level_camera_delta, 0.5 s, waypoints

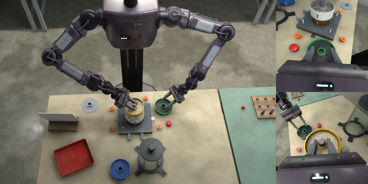R -22 1470 847, 74 64 -20, -26 0 -96, 31. L 172 1576 934, -71 65 -27, -35 0 94, 51. Base. Camera 1643, 0 84 54, 100 0 0

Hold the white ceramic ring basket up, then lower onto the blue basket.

R461410497500500500469 L410455457500500500500 B500500500
